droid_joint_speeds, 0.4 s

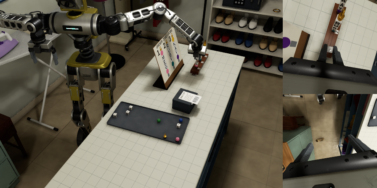R joints 118 29 -94 110 -64 90 -100, 356 -69 331, 0 0 -100, 0 100 0, 110. L joints 77 128 -118 67 -95 68 114, -138 729 107, -46 9 -88, 18 98 0, 17. Torso joints 471. Base. Camera 1460 680 1113, -75 -16 -64, -18 98 -4

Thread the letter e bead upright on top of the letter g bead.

[0.00, 0.00, 0.00, 0.00, 0.00, 0.00, 0.00, 0.00, 0.09, -0.06, -0.15, -0.07, 0.01, -0.08, 0.01, 0.91, 0.000, 0.000, 0.000, 0.000]
